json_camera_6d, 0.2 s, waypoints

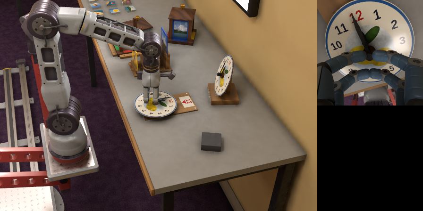R -28 -20 1767, 0 78 62, -5 62 -78, 9, tips 18 -13 130, 18 12 130, -18 4 131, -18 -7 131. Camera 1132, 1 -78 -63
{"arm": {"position": [-0.028, -0.020, 1.767], "rotation": [0.999, 0.037, -0.039, -0.053, 0.622, -0.781], "gripper": 0.009, "thumb": [0.018, -0.013, 0.130], "index": [0.018, 0.012, 0.130], "middle": [-0.018, 0.004, 0.131], "ring": [-0.018, -0.007, 0.131]}}

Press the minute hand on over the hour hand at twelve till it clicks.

{"arm": {"position": [-0.028, -0.019, 1.768], "rotation": [0.999, 0.038, -0.037, -0.052, 0.623, -0.781], "gripper": 0.022, "thumb": [0.018, -0.021, 0.130], "index": [0.018, 0.020, 0.130], "middle": [-0.018, 0.014, 0.131], "ring": [-0.018, -0.016, 0.130]}}
